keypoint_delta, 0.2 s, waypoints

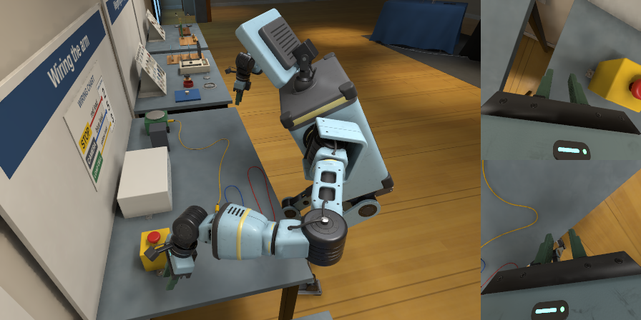R -20 629 1326, -17 98 7, 30 -1 95, 31. L -209 725 415, -38 91 -17, -40 0 92, 30. Base. Camera 818, -1 61 80, 100 2 0

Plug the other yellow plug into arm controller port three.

R500500500 L521489557501500481516500489 B500500500
